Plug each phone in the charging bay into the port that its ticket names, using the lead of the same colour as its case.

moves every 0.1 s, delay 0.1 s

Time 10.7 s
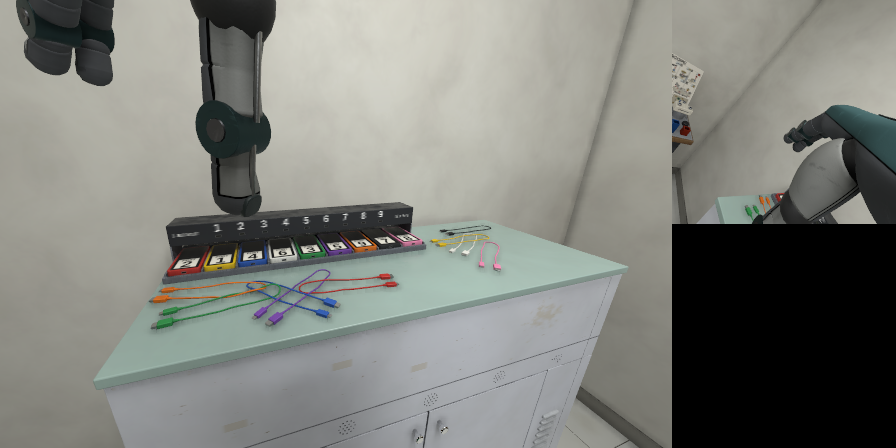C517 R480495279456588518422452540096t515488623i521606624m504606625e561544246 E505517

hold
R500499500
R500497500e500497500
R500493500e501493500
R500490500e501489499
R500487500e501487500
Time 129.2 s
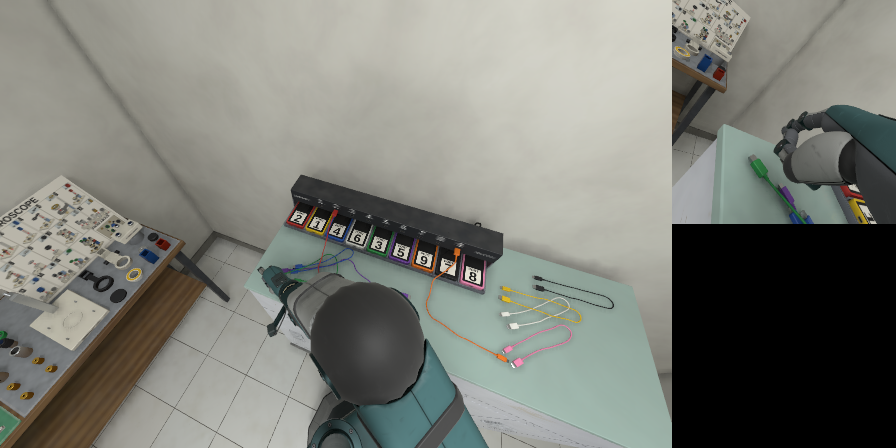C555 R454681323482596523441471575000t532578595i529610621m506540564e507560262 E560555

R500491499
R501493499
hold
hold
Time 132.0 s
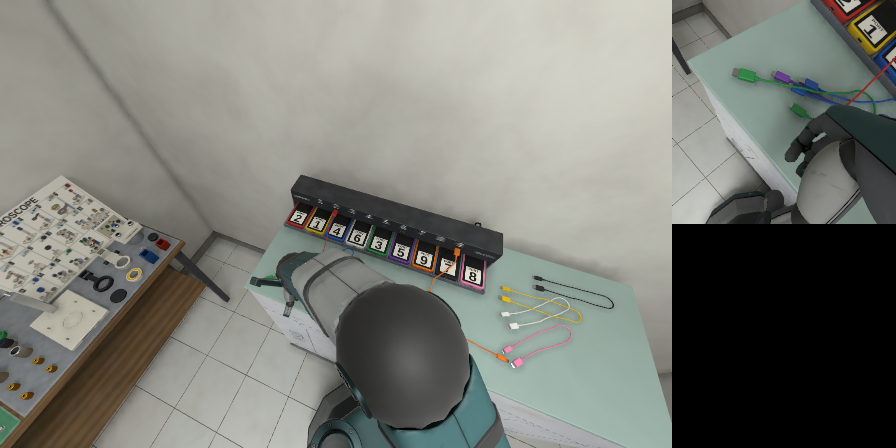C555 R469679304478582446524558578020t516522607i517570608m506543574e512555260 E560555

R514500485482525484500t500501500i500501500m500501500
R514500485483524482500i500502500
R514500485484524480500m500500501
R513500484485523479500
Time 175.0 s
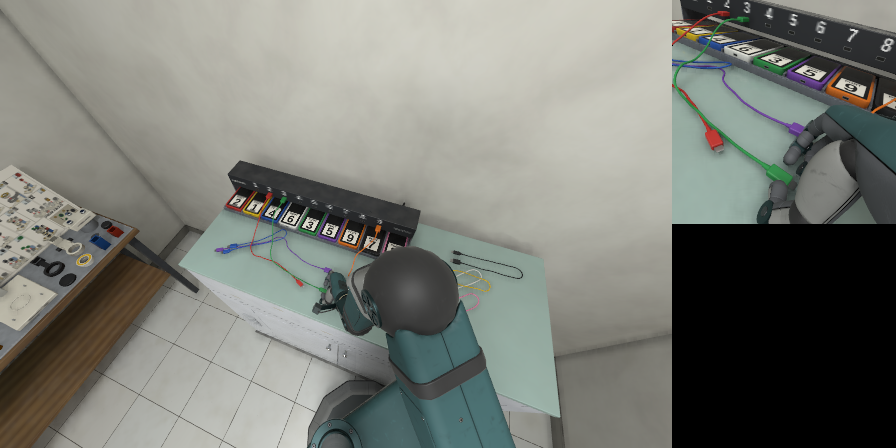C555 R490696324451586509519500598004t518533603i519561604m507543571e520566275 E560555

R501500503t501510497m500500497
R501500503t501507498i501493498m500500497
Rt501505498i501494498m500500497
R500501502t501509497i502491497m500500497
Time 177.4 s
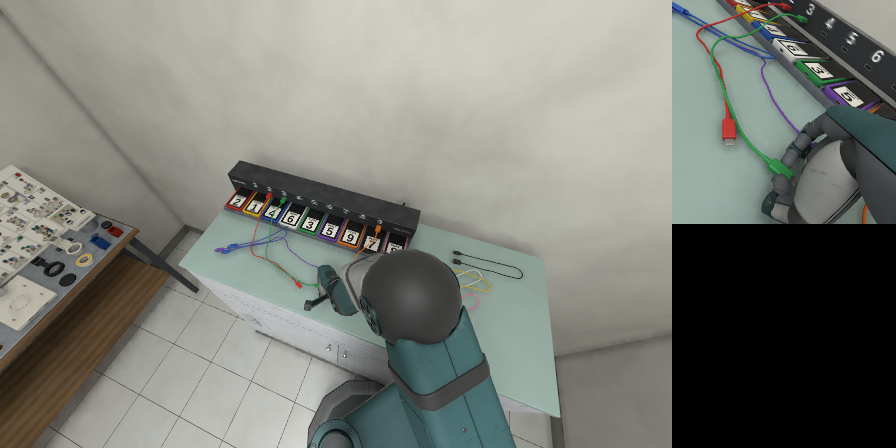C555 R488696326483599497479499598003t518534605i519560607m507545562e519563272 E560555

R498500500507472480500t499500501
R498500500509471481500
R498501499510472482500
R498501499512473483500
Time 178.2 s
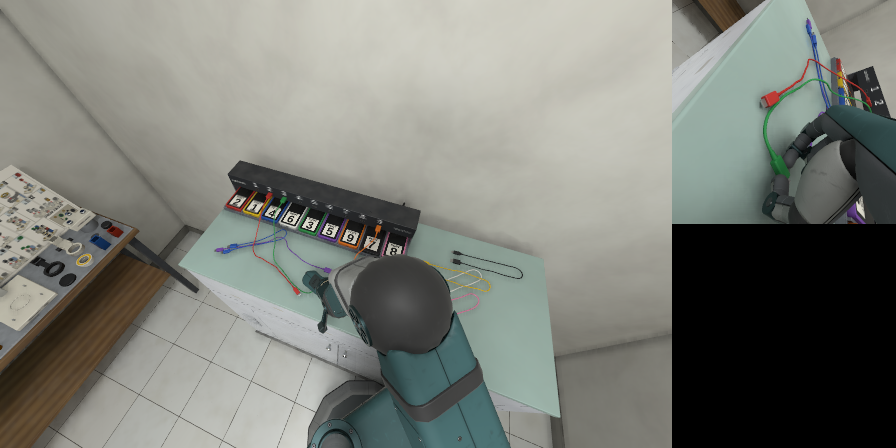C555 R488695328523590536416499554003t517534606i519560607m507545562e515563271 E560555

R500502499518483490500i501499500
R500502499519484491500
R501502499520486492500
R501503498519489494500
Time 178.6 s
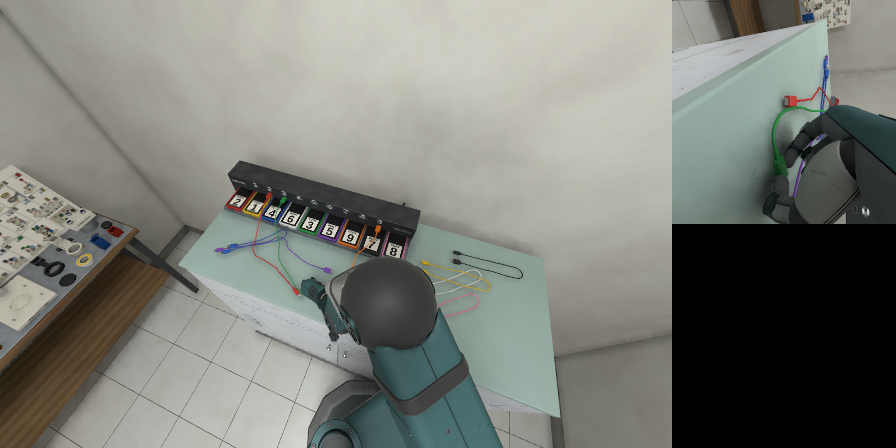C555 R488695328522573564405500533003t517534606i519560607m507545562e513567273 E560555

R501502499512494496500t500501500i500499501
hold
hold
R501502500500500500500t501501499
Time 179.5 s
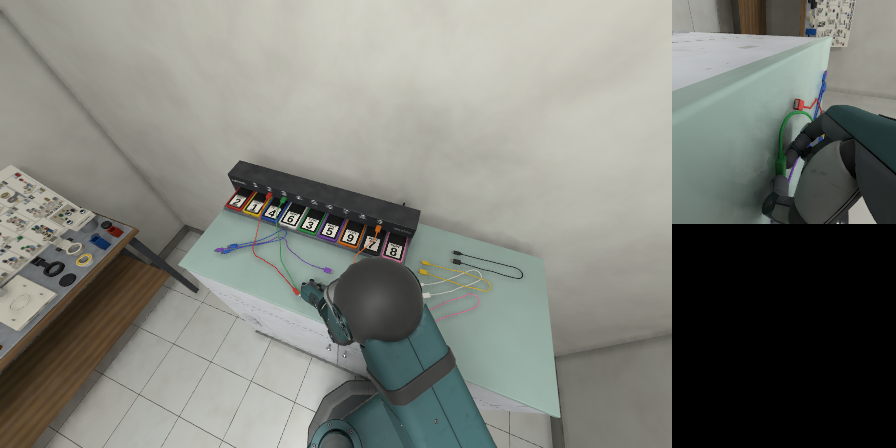C555 R487694328520566573404500527004t518534606i518560607m507545562e512570274 E560555

hold
Ri500502500
Rt500499500
R500500499
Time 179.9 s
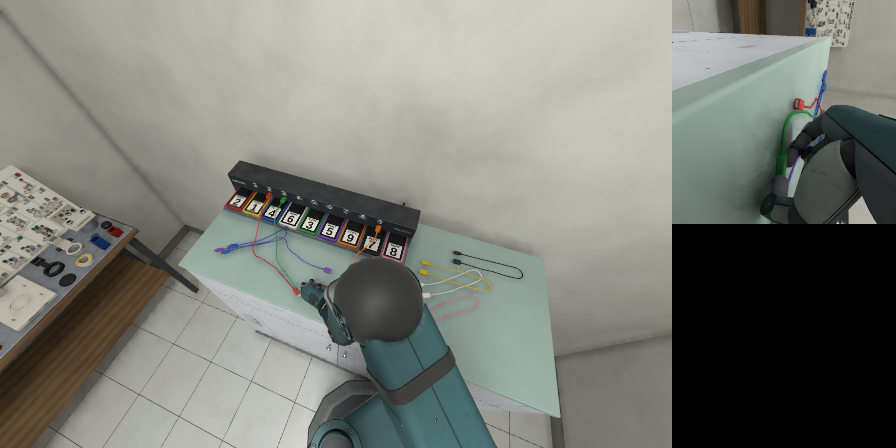C555 R488694328520566573404500527006t518533605i518562608m507545562e512570274 E560555

R499501496
R499502493500499500500t499500501
Ri500499500
R500502498i501499499
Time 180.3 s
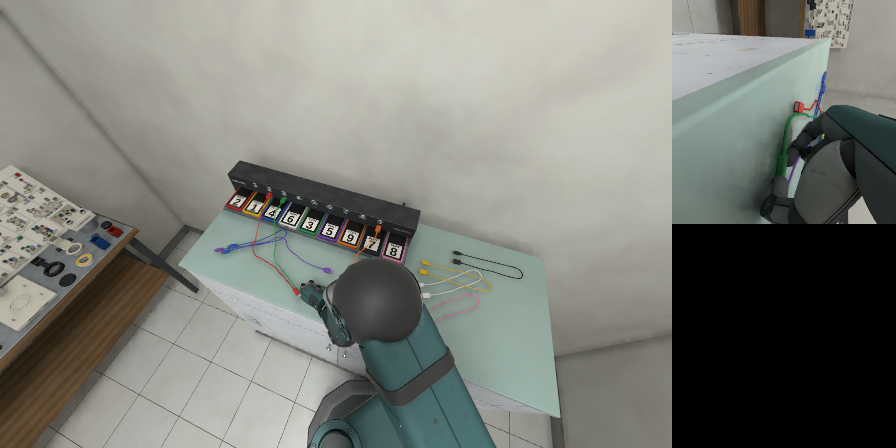C555 R487695327520565573403500526007t517532605i518563607m507545562e511570274 E560555

hold
hold
hold
Ri500499500
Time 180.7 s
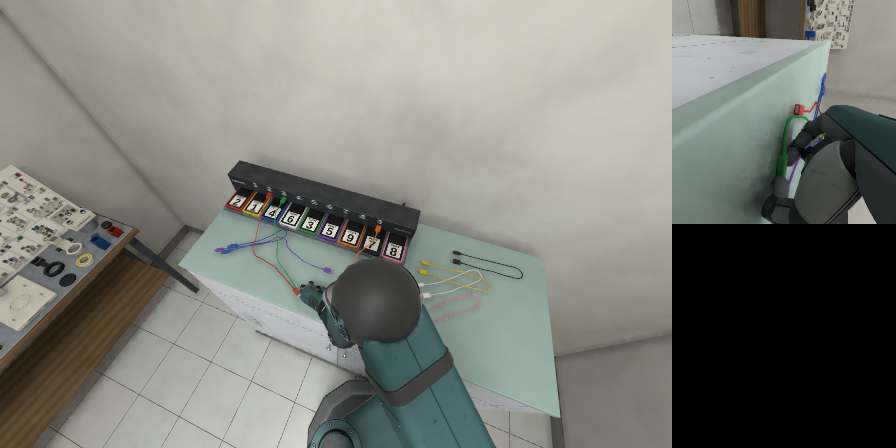C555 R487695327520565573403500526006t517532606i519562606m507545562e511570274 E560555

R501502500501500501500t501500501
R501502499502501503500i500499501
R501502499502501503500t501504501i500496501m500498512
Ri499501501
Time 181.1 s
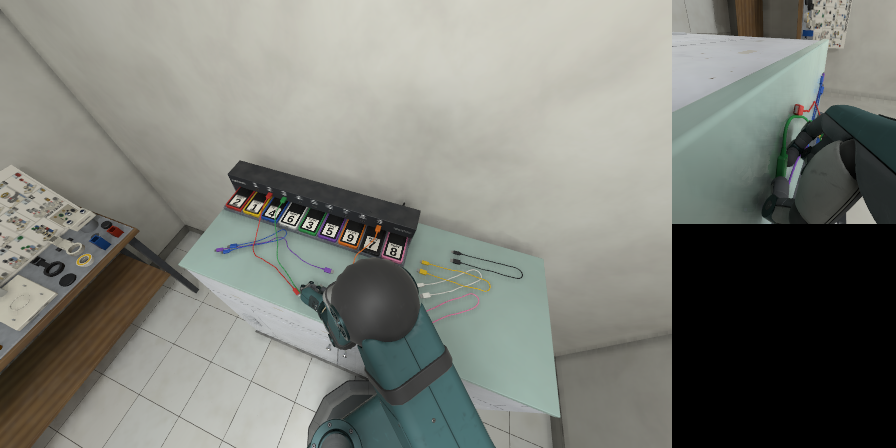C555 R487695327518565574404497527006t517533606i519562607m507545563e511571274 E560555

Rt502503499i500498499
Rt503510494i502490494m500501500
Rt504517490i504483490m500500497
Rt504518489i503484490m500500497
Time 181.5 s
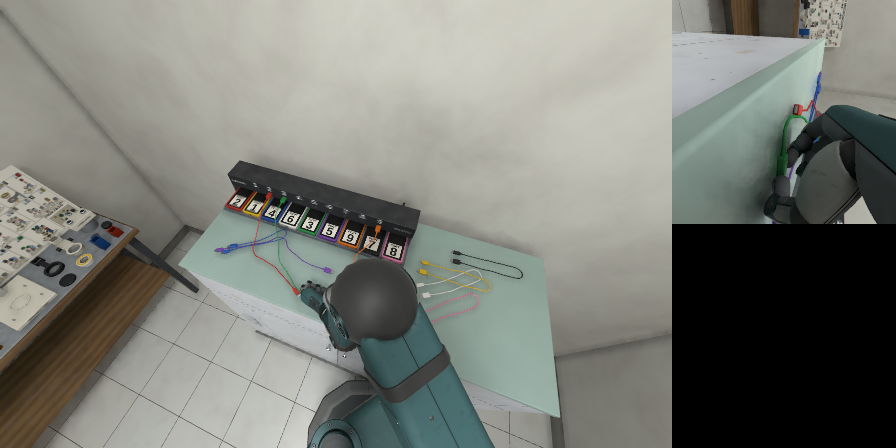C555 R487695327518564574404496527001t516535605i519559606m507544572e511571274 E560555

R500499501499500499500t504519489i504484491m500500497
R500494501498499497500m500500497
R500488501498499497500t503517490i503485492m500500497
R500482500t502513492i502488494m500500497
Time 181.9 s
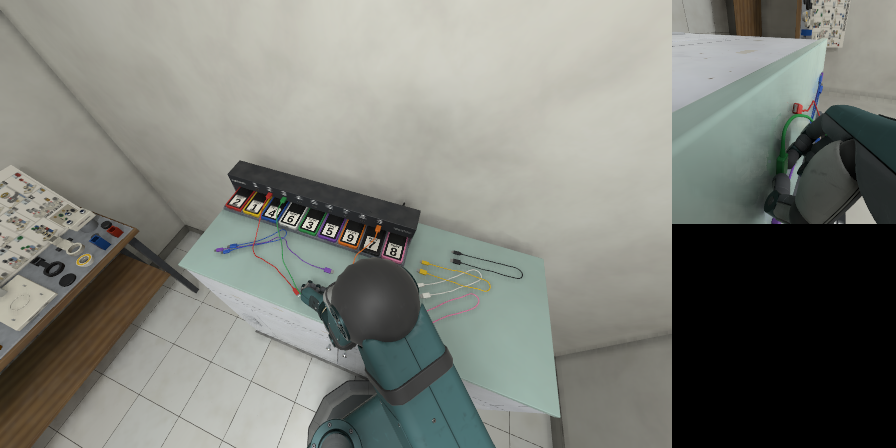C555 R487693327519565573404499526000t517536606i518559606m507543568e512567272 E560555

R500479499t502509494i502492496m500500497
R500479500t501508495i501493497m500500497
R500484500m500500497
Rm500501498
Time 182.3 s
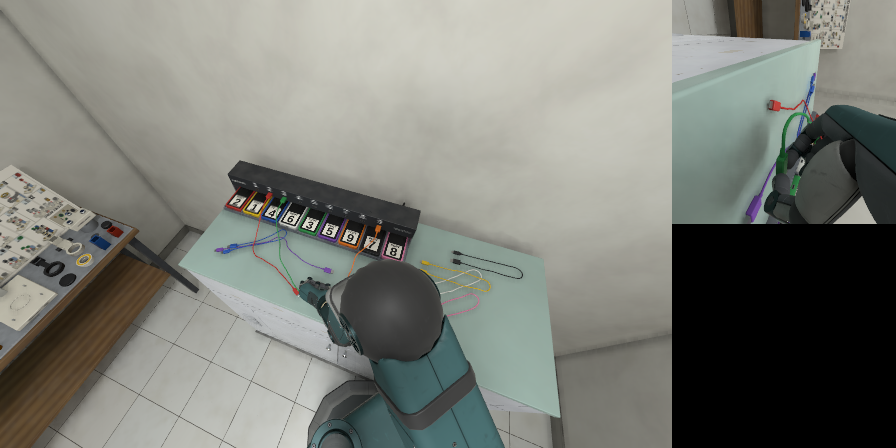C555 R487685327520566573403500526000t517536606i518559607m507543564e514560268 E560555

hold
hold
R504501508500502500500
R509502516500503500500
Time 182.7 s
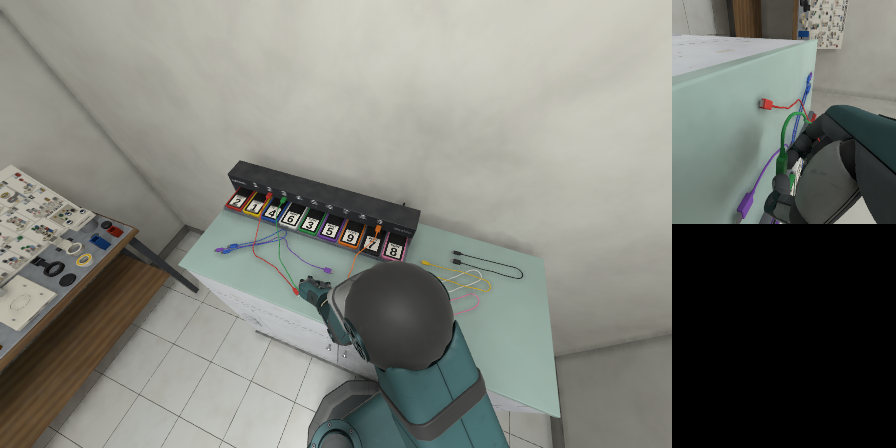C555 R487684327520566573404500526001t517536606i518559607m507544563e515560268 E560555

R513504524500505500500
R515505528500506500500
R516505530500506500500
R517505531500506500500m500501500
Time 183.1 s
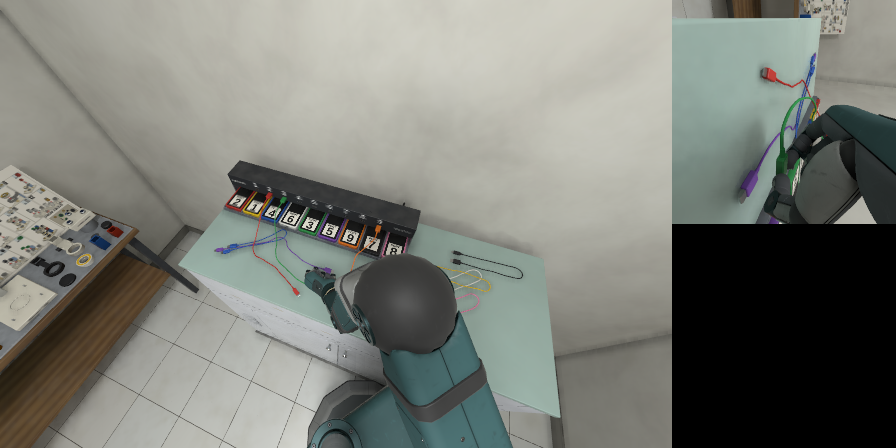C555 R493686337525566571406500533001t517536606i518559607m507544563e518563273 E560555

R518505530500506500500t502510494i502491496
R517505530500505500500t502512493i502489495
R515507527500504500500t502514491i502488493
R512509522500504500500t502512493i502490495
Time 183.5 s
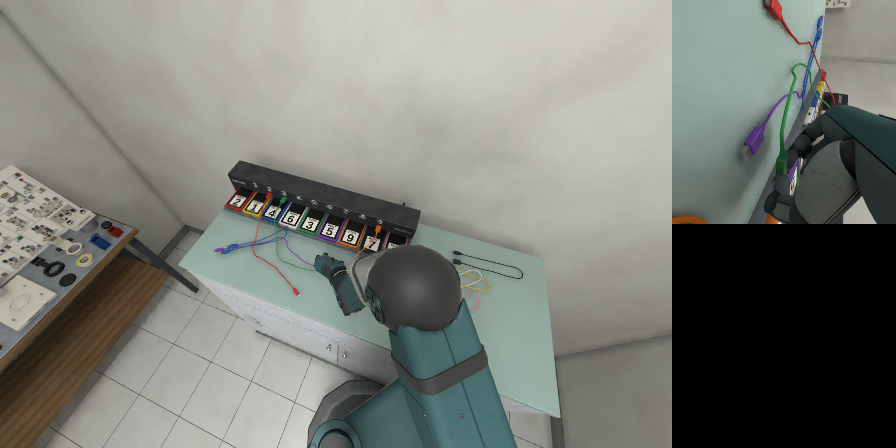C555 R500688350531566569409500541001t517536606i518559607m507545563e522568278 E560555

R508511513t502514491i503488493
R504512505t501510494i502491496m500500499
R501511500t501508496i499494497
R500508500t501506497i497495498
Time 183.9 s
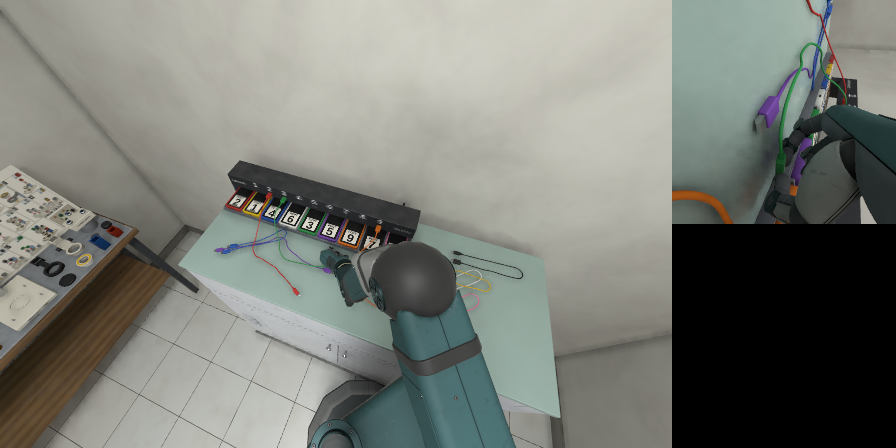C555 R503693355533566568410500544001t516536606i521559607m507545562e523573281 E560555

R500505500t501502499i501498499m500500501
R500502499t501499500i503500500m500500501
R498502494500499500500t501497501i503502500
R496503489
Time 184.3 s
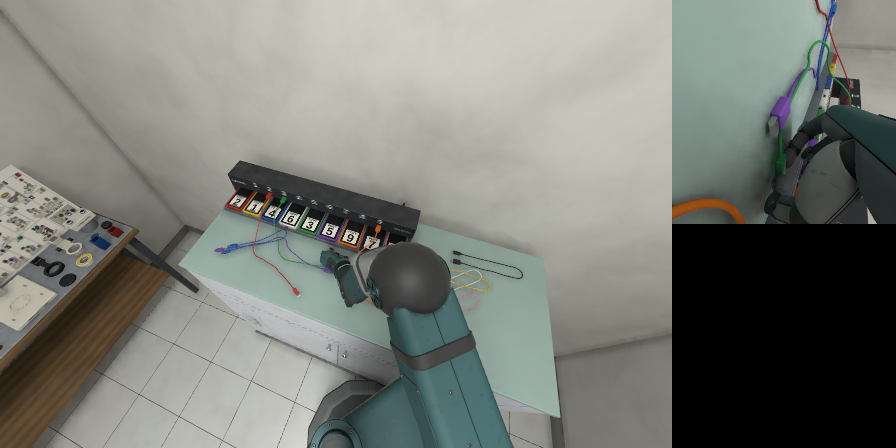C555 R503694355532566568410499543003t517534606i521559607m507545563e522574281 E560555

R497504491t500499500i501502501
R499504496500499499500t500499499i501503501m500499502
Ri500503502
Ri500504502
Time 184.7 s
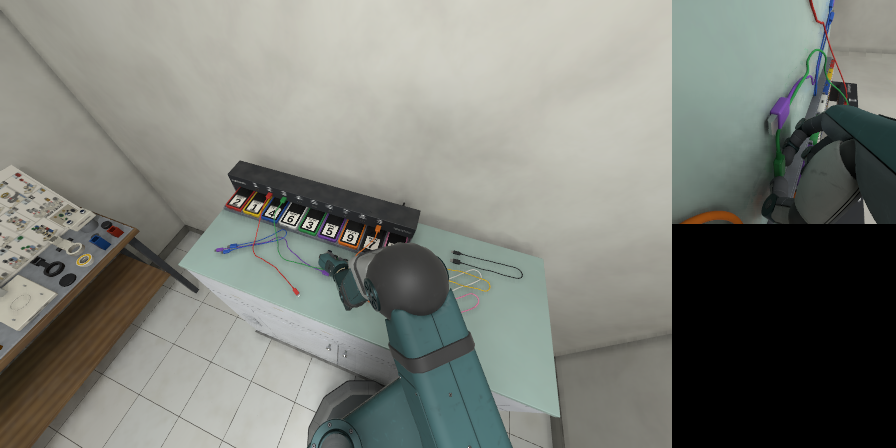C555 R501694353531565569409499542005t517532606i522559605m507545564e521573281 E560555

hold
Ri501504503
Ri501505503
hold
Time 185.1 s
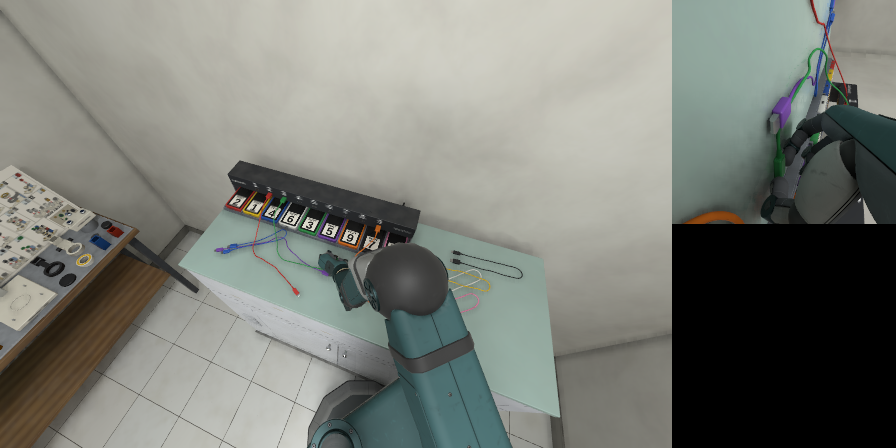C555 R501694353531565569409499542005t517532606i522560606m507544565e521573281 E560555

Ri502505504
hold
R499504496i502506504
R497504491499499499500i501506504
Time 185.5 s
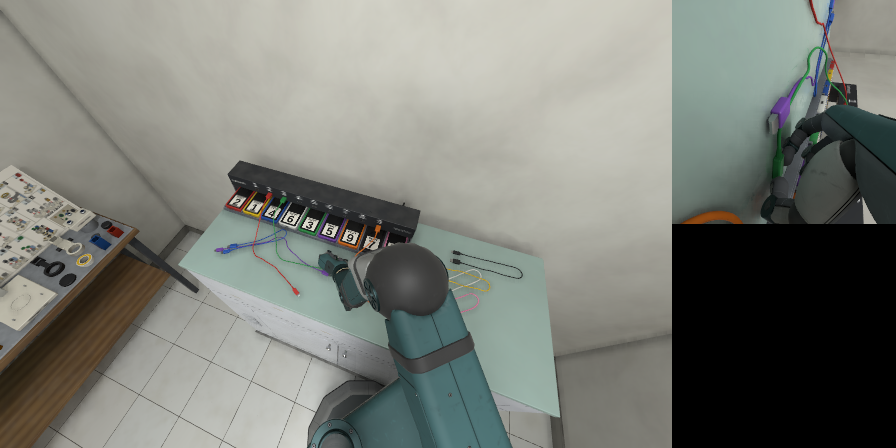C555 R501694353531565569409499542005t517532606i522560607m507544565e521573281 E560555

R497505491
R499505494499499499500
hold
Ri501504502
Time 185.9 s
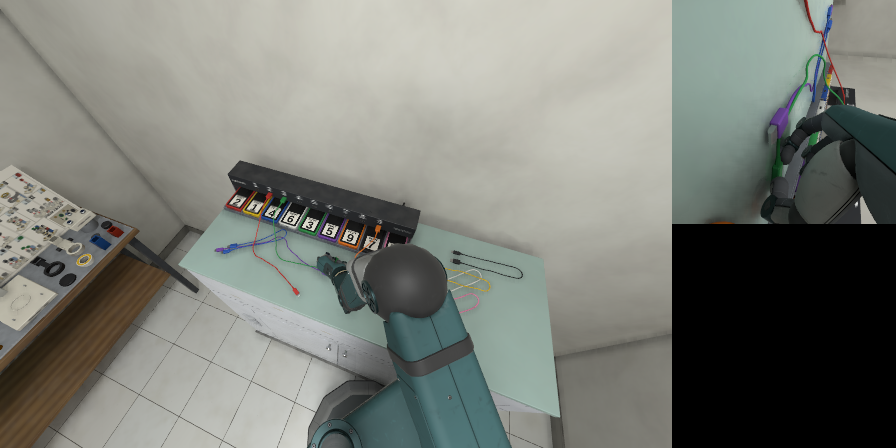C555 R500694351530565569409499541007t517532606i522563608m507544565e521573280 E560555

hold
R501505498500500500500i501503501
R501506498502501501500t500502501i500502501m500499506
R502506498502501501500t500505500i496496500m499499510
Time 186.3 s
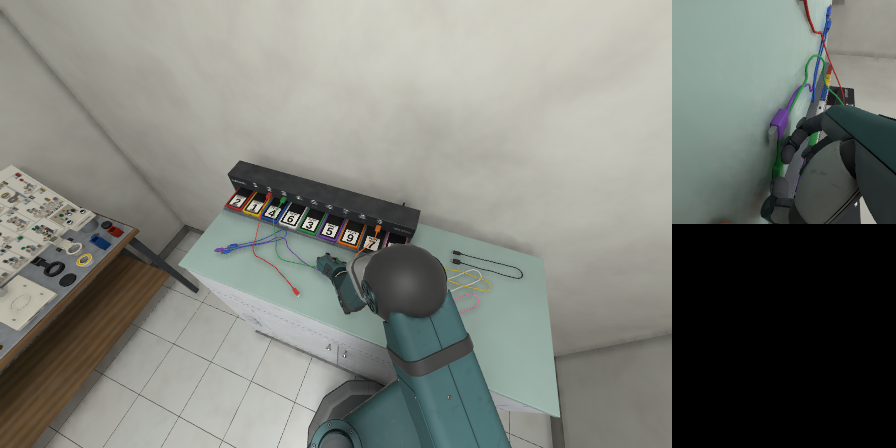C555 R500694350530565570409496542006t517532606i522563608m507544566e520573281 E560555

Rt500504500
Rt500503500i498495500
Rt501502498i500496498m500501500
Rt502510494i502489494m500500497
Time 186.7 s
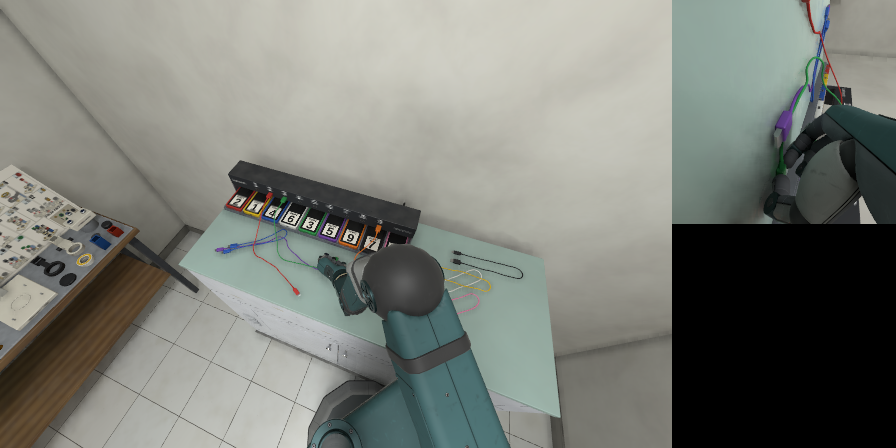C555 R500695350530564571409496542001t517536606i518560608m506543574e521574281 E560555

R501502500t503516490i503483489
R500498500499499499500t504517489i504483489m500500497
R500493500497499497500t503519489i503482489m500500497
R499486500m501500497
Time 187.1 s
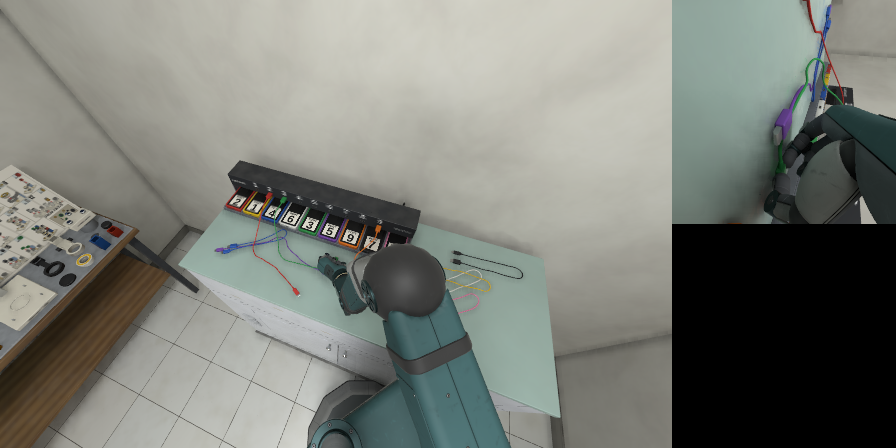C555 R500693350530565570409498541000t518536606i519559607m506543570e521572280 E560555

R500481499t502515491i503486492m501500497
R500479499t501511493i502489494m500500497
R500480500t501508495i502492496m500500497
R500486500499500499500m500500497
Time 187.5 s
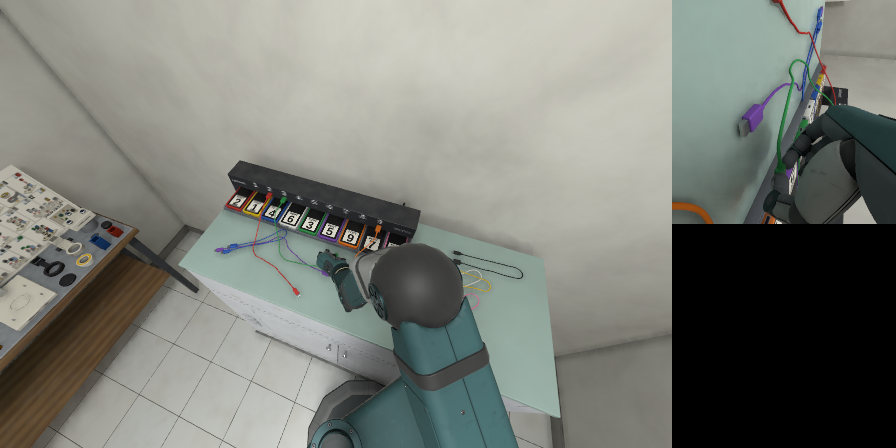C555 R500685350531565569409499541000t518536606i519559607m506543566e522565276 E560555

Rm500500497
R501499500500500500500
Rm500501499
R500500500
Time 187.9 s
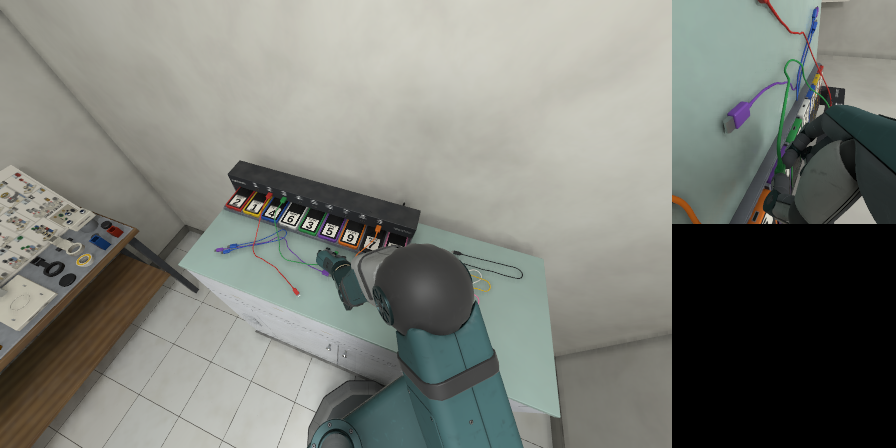C555 R500684350531566569409500541001t518536606i519559607m507544563e523564275 E560555

hold
R499500500
R489500503500498500500
R477500507500496500500
R464500510499495500500
R455500512499494501500
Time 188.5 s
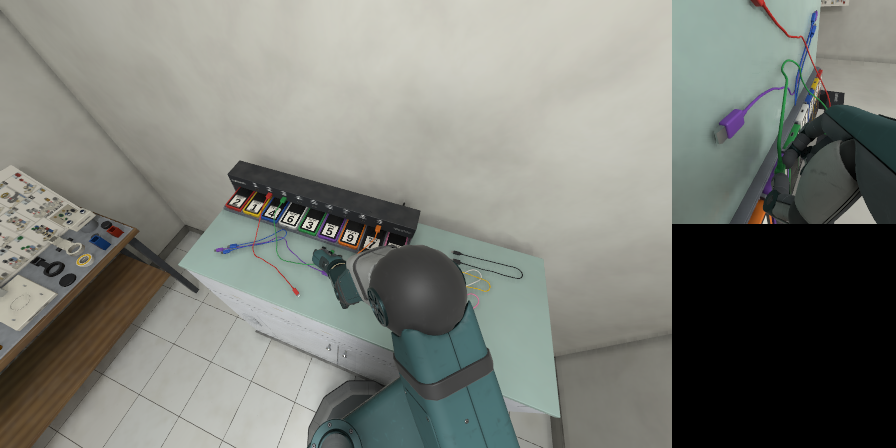C555 R494684352528566570407500538001t518536606i519559607m507544563e519566275 E560555

R451500513499494501500t500510495i501491496m500501499
R451500513499494501500t500512493i501489494
R461503515t501514492i502487493
R474506517500498500500t502516490i503485491
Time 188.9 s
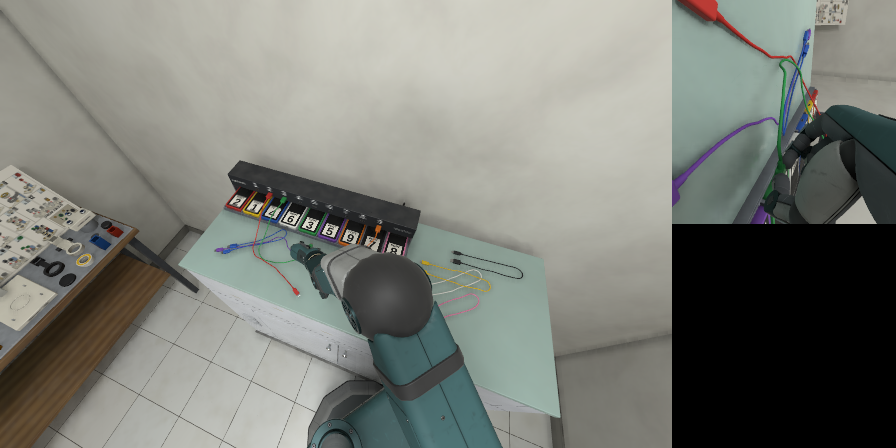C555 R474684358522567571405500530001t517536606i518559608m507545562e512571275 E560555

R488509517t503517489i503484490
R499510515500501500500t503519488i501482488
R503509512500502501500t504518489i503483489
R503507509t503514491i503486491
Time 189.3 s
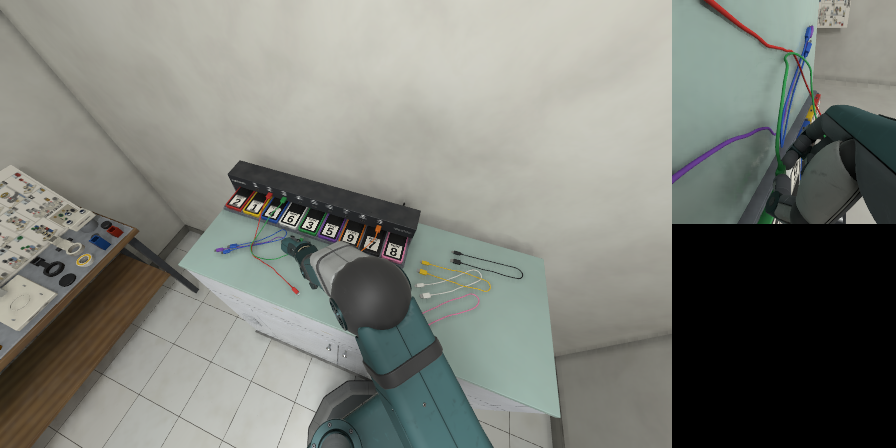C555 R470688365522567570405500530001t516536606i518559608m507545562e511578278 E560555

R502504505t502510494i502490494m500500499
Rt502508495i501492495
R500499500500500500500
Rm500500501
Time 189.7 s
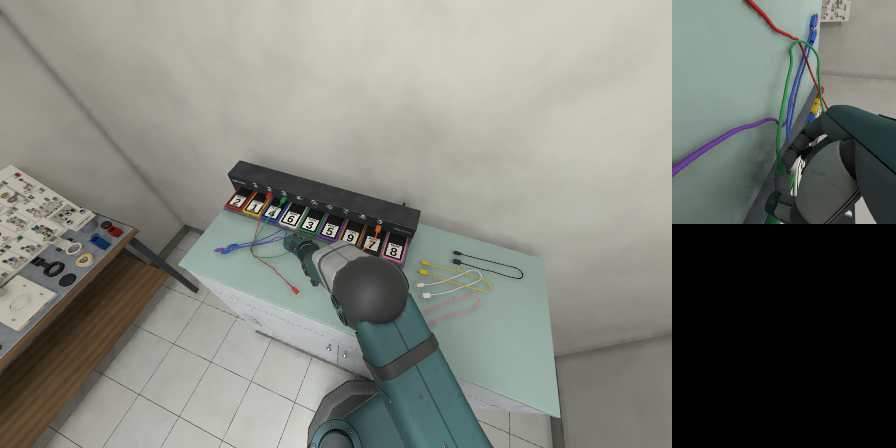C555 R471690368523567570405500531001t517536606i519559607m507545562e511579279 E560555

hold
hold
hold
R502501502500501501500
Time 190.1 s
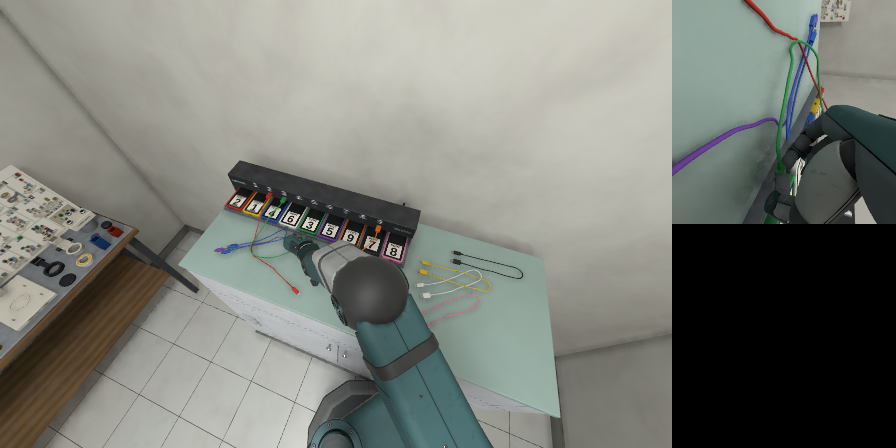C555 R471689368523567570405500531001t517536606i518558607m507545563e511579279 E560555

R503501505499502502500
R503501506
R502501505499501500500
R502500504500501500500
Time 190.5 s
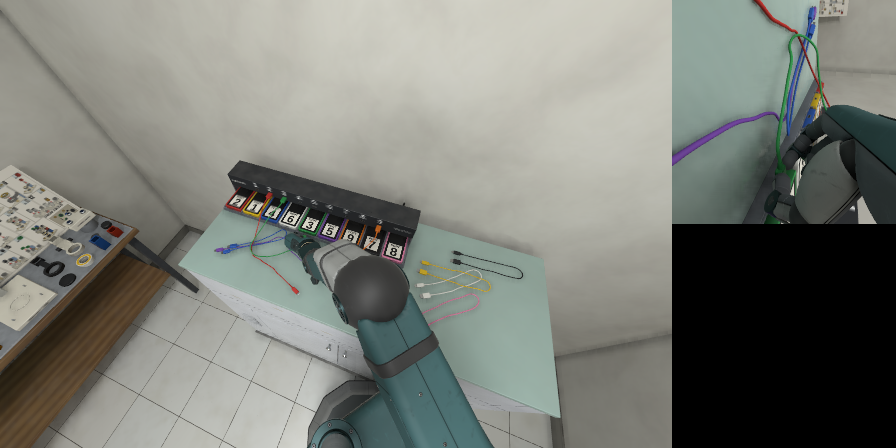C555 R472690370523569569406499533001t517536605i518558607m507545563e512580280 E560555

R502499504
R502500504
R502500503
R501500502
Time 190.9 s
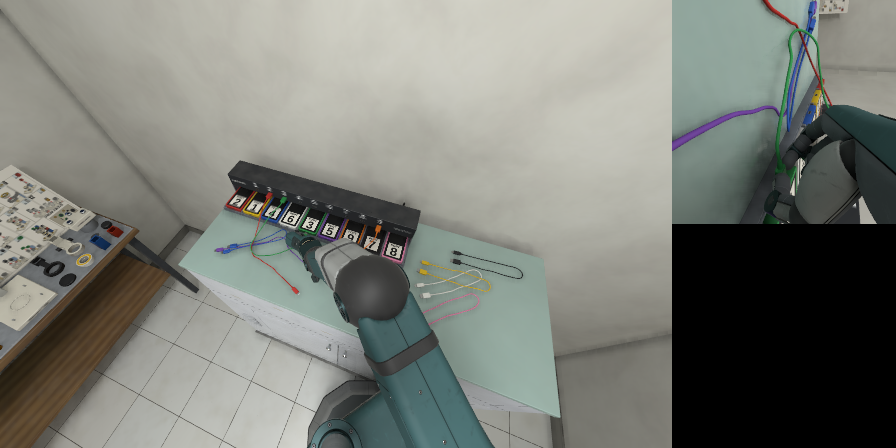C555 R473690371524568569406499534001t517536605i518558607m507545563e512581281 E560555

Rt501510495i502491495
Rt501512493i502489494
Rt501514492i502487493
Rt502517490i503485491
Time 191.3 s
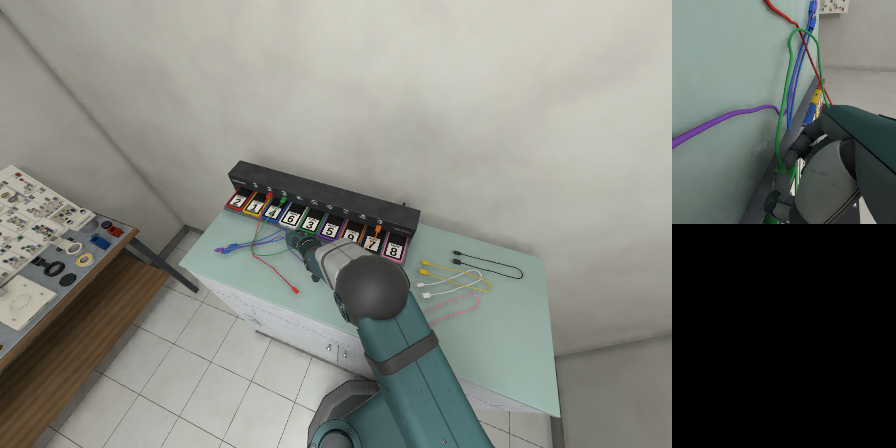C555 R473690371524568569406499534001t517536605i520558607m507545563e512581281 E560555

R502500502t502518489i502484489
R502500502500501500500i499484490
hold
R502500503
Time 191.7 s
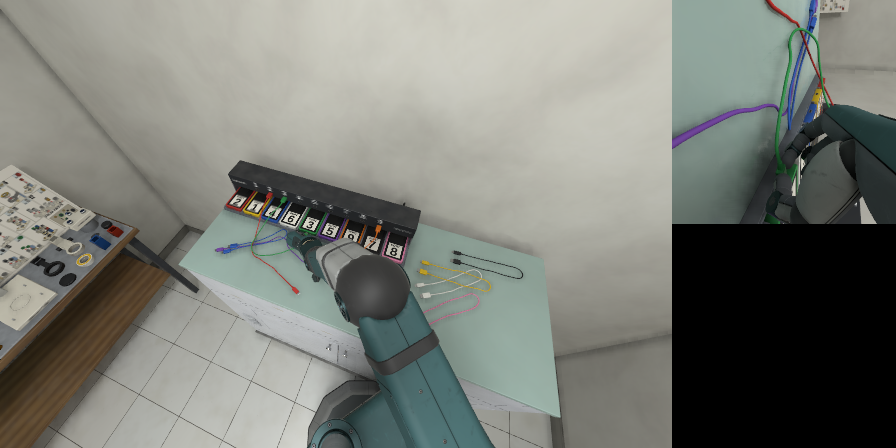C555 R473690371524568569406499534001t516536605i520559607m507545563e513581281 E560555

R503500504
R503501505
R503501507
R503501508500501501500
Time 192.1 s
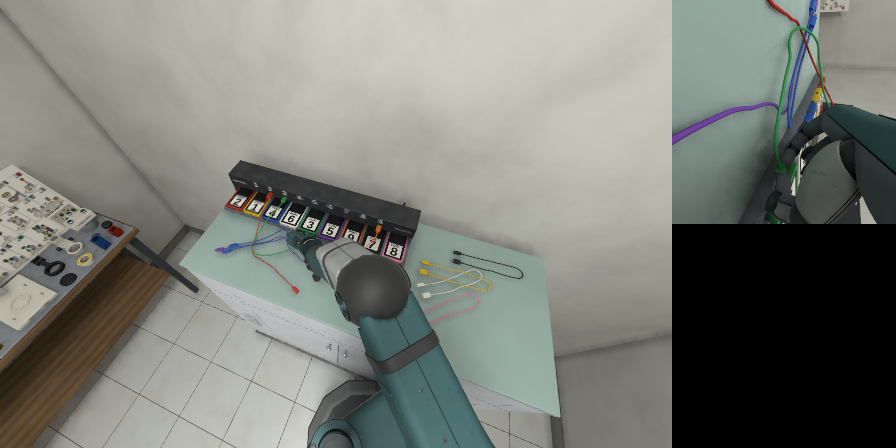C555 R474690372524568569406499534001t517536605i520559607m507545563e513581282 E560555

R503500508
R503501507500501500500t502517490
hold
R502501505
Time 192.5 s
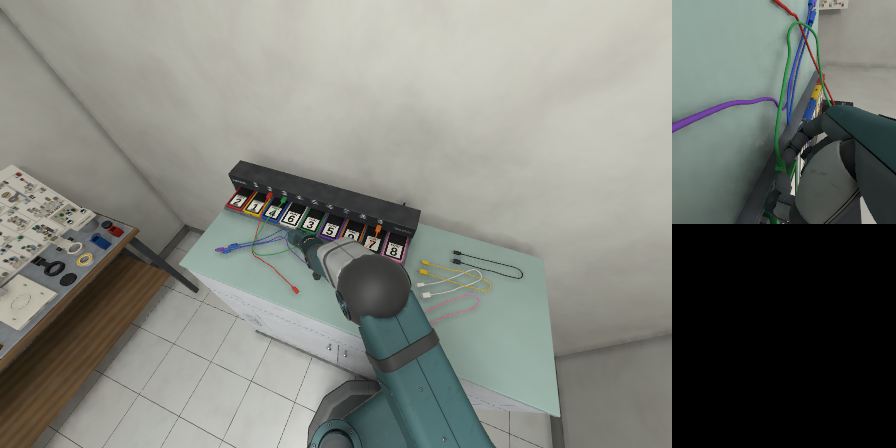C555 R474690373524568569406498535001t517536605i520559608m507545563e513582282 E560555

hold
hold
hold
R501501502
R501501501t502513494i501486491
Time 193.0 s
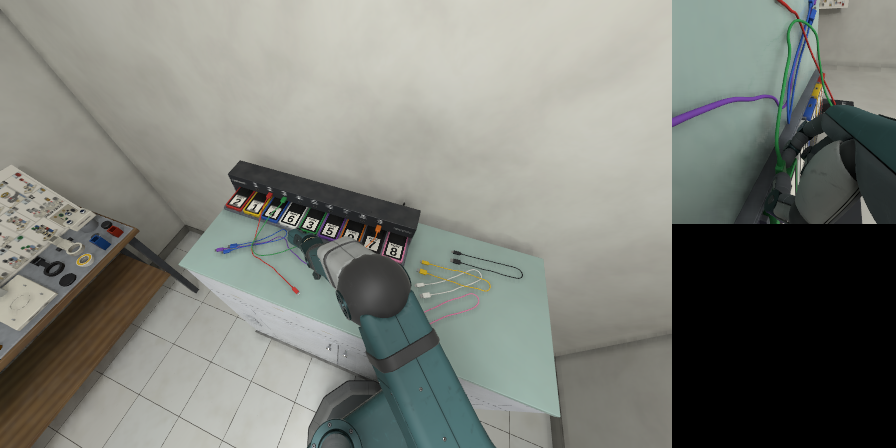C555 R474690374524568569406498535001t517537605i520559608m507545563e513582282 E560555

Rt501504498i500495497
R501501501500500500500t501499500i501501500
Rt500497500i502503500
Rt499494501i500505500
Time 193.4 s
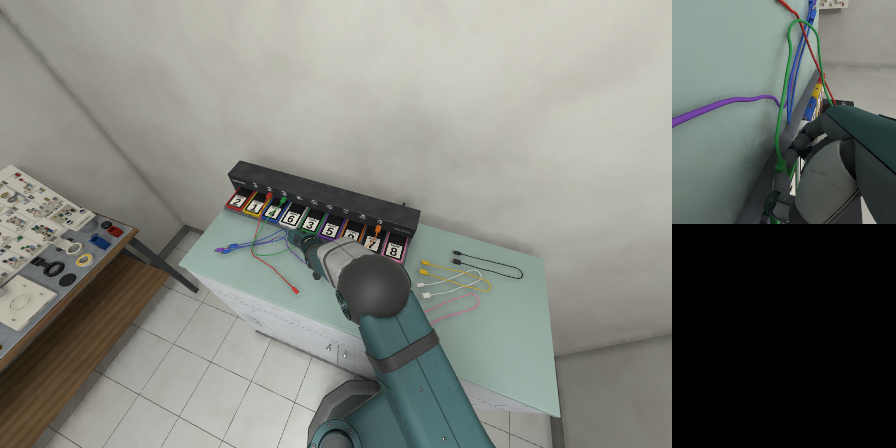C555 R474690373524568569406498535002t518536605i520560608m507545563e513582281 E560555

Rt499492502i499506500m500499505
Rt500495501i498504500m500498507
Rm500498507
R499498498i499500500m500500506
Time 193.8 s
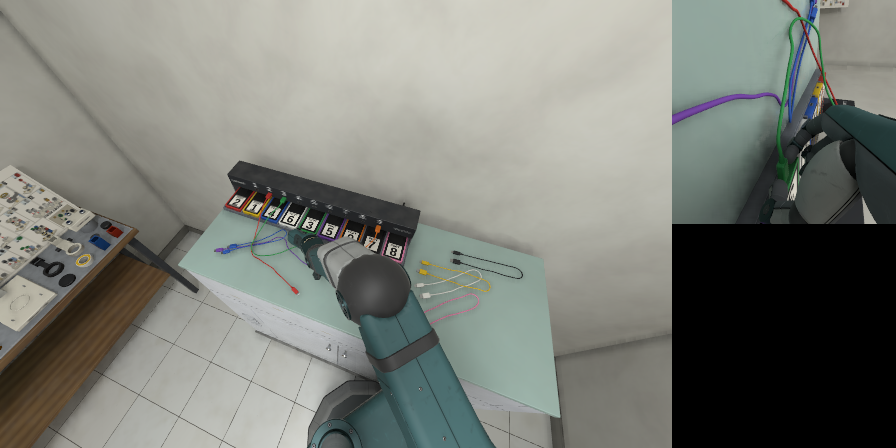C555 R474690373524568569406498535012t517529606i519567608m507544568e513582281 E560555

R497489491500499500500m500500505
R494480484500498500500
R493473481500498500500
R494474482500498500500i499500500
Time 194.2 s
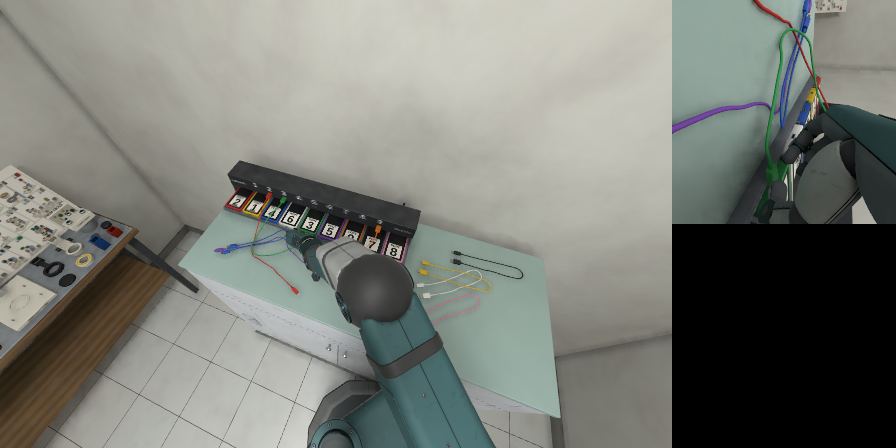C555 R472685369523568569406498533011t517528606i518566608m507543574e513574277 E560555

R496484489
hold
hold
hold
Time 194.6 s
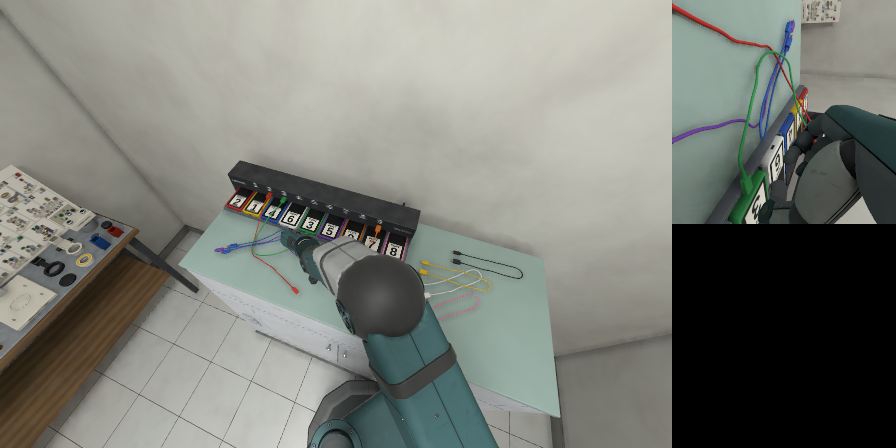C555 R471679365522569570405498531011t517528606i517566608m507543574e513571275 E560555

hold
Rt513506503i500507503m499500506
Rt535522500i500534510m498510531
Rt545540489i502557503m497553550
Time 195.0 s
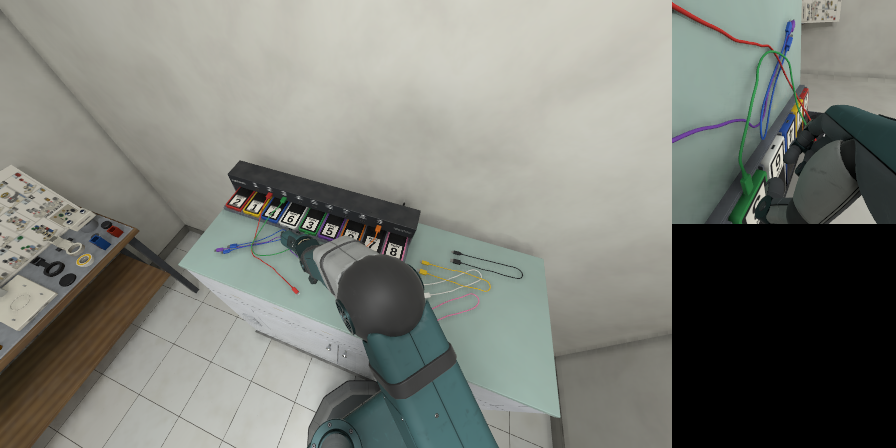C555 R471679365522569569405498532011t533535610i517578614m506543586e513571275 E560555

Rt534553475i506564484m498597528
Rt507554467i508536484m500596493
Rt489539474i507513491
R500499500t488519486i505505495m501511492
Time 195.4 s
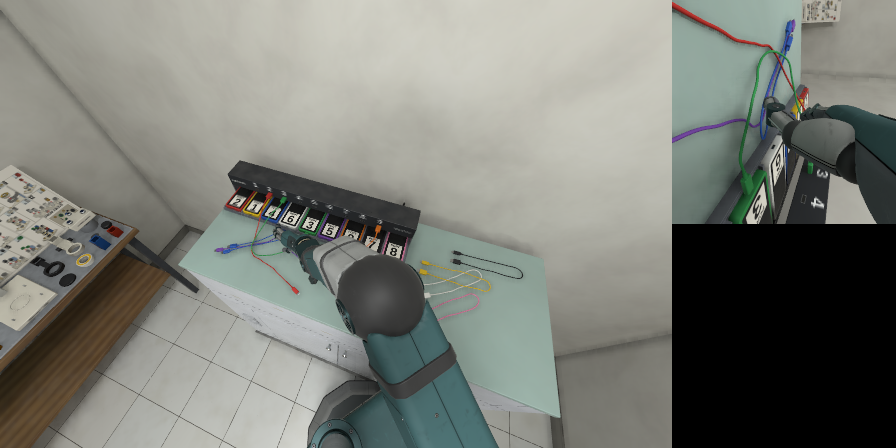C555 R471679365522569569405498532031t564597577i524638603m504648608e513571275 E560555

Rt493504499i503500500m500494505
Rt497493510i503493506m500450521
Rt492485517i502479517m501405497
Rt482480517i501475517m501408455
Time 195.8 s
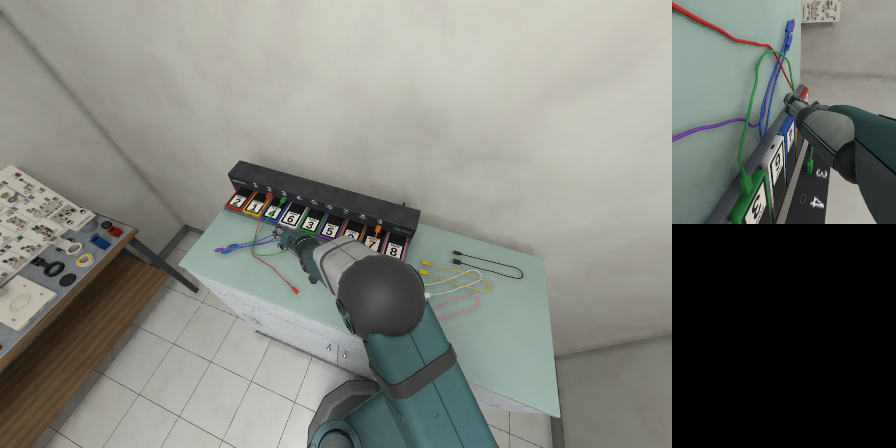C555 R471679365522569569405498532001t554596584i529631609m505592626e513570275 E560555

Rt480484510m500447442
Rt485492504i500490505
Rt493497501i500495502
Rt498497501m500500493
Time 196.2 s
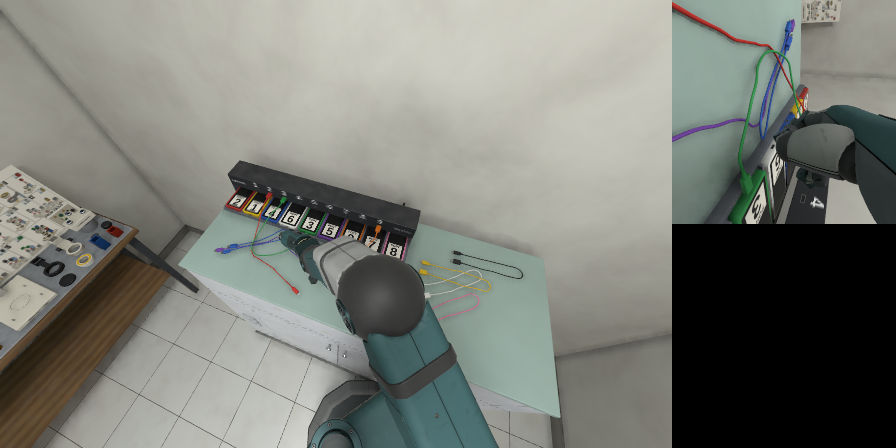C555 R471679365522569569405498532000t533581594i529611621m505539569e513570275 E560555

R503500498t500497501m500501495
R514498493498503501500t500497500
R527497487496506503500
R540495480495509505500
